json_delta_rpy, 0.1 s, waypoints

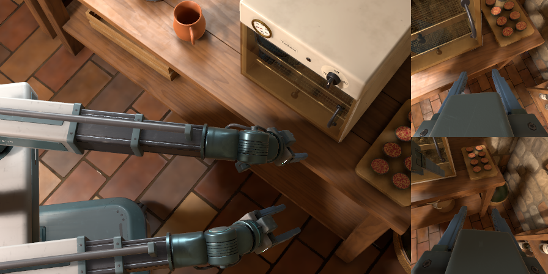R 723 -97 229, 64 29 -71, 41 -91 0, 50. L 772 85 197, 48 24 -84, 44 -90 0, 50. Camera 586 -371 1606, -2 34 -94, 99 -10 -6

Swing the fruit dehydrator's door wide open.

{"right": {"position": {"x": 0.1, "y": -0.5, "z": -9.8}, "rotation": {"roll": 0.2, "pitch": -0.4, "yaw": 0.0}}, "left": {"position": {"x": -0.4, "y": 0.3, "z": -9.7}, "rotation": {"roll": 0.3, "pitch": -0.5, "yaw": 0.0}}}
